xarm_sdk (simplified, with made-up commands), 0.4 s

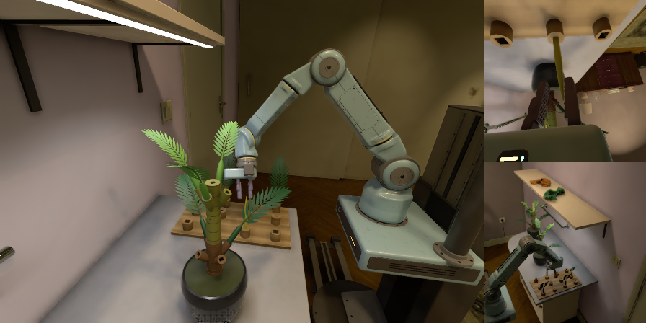R 533 122 928, -15 56 -82, -97 -25 0, 24. Base. Camera 470 763 1313, 13 -91 -38, -99 -15 3
arm.set_servo_cartesian([533.3, 122.0, 928.2, 179.8, 35.3, -75.6])
arm.set_gripper_position(283)
base.move(0.0, 0.0, 0.0)

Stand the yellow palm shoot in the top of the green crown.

arm.set_servo_cartesian([529.5, 142.1, 901.2, 179.8, 34.3, -75.6])
